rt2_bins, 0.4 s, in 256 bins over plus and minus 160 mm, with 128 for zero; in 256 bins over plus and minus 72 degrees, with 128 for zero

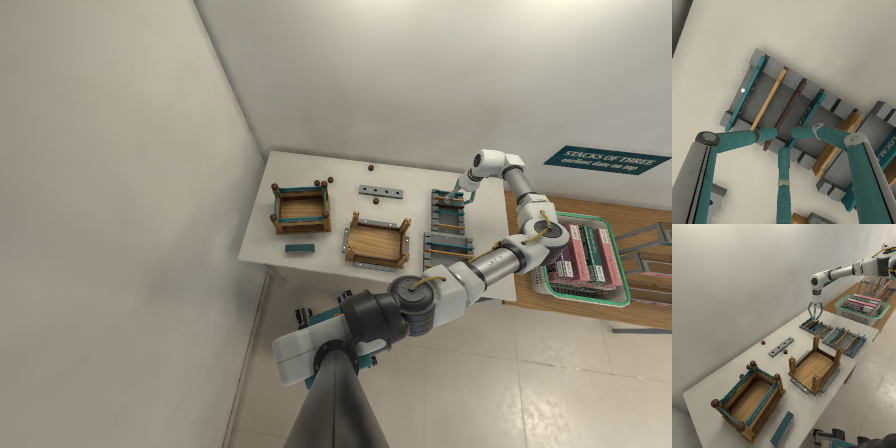R 367 -712 97, 0 1 -100, -88 48 1, 22, tips 0 -17 199, 15 9 199, -15 9 199. Base. Camera 31 -33 1134, 36 -12 -92, -34 -94 -1

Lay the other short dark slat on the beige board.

0 128 125 97 128 128 128 224 128 128 128 128 128 128 128 128 128 128 128 128
